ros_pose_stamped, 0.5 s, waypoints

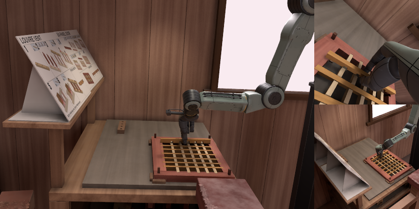R 518 -93 64, -7 -3 -100, -7 -100 4, 0, tips 19 41 149, 22 68 151, 8 52 85, -14 49 76. Base. Camera 764 1267 592, -8 -96 -26, -100 7 5
pose: {position: {x: 0.5179, y: -0.0933, z: 0.0645}, orientation: {x: 0.999, y: -0.037, z: -0.036, w: 0.018}}
gripper: {position: 0.0000}
thumb: {thumb_x: 0.0195, thumb_y: 0.0414, thumb_z: 0.1488}
index: {index_x: 0.0215, index_y: 0.0682, index_z: 0.1507}
middle: {middle_x: 0.0079, middle_y: 0.0524, middle_z: 0.0850}
ring: {ring_x: -0.0139, ring_y: 0.0489, ring_z: 0.0756}
base: {forward: 0.0000, left: 0.0000, turn_left: 0.000}

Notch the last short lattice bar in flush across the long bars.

pose: {position: {x: 0.5189, y: -0.0936, z: 0.0608}, orientation: {x: 0.999, y: -0.037, z: -0.035, w: 0.018}}
thumb: {thumb_x: 0.0192, thumb_y: 0.0441, thumb_z: 0.1479}
index: {index_x: 0.0217, index_y: 0.0658, index_z: 0.1500}
middle: {middle_x: 0.0078, middle_y: 0.0523, middle_z: 0.0856}
ring: {ring_x: -0.0135, ring_y: 0.0489, ring_z: 0.0760}
base: {forward: 0.0001, left: 0.0000, turn_left: 0.000}
